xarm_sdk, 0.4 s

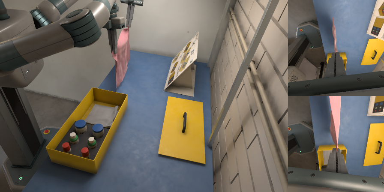R 522 94 296, 10 -14 -99, 93 -33 14, 2. L 572 328 353, -9 -42 -90, 99 -11 -4, 2. Base. Camera 684 -831 765, 1 78 -63, 100 4 6
right.set_servo_cartesian([521.9, 93.6, 295.9, 171.8, 5.3, 69.5])
right.set_gripper_position(13)
left.set_servo_cartesian([571.5, 327.7, 353.1, -177.3, 25.2, 84.7])
left.set_gripper_position(14)
base.move(0.0, 0.0, 0.0)

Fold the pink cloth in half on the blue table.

right.set_servo_cartesian([519.7, 80.9, 325.7, 179.8, 16.4, 78.0])
right.set_gripper_position(2)
left.set_servo_cartesian([574.5, 342.2, 326.5, -180.0, 31.2, 78.3])
left.set_gripper_position(35)
base.move(0.2, 0.1, 0.0)
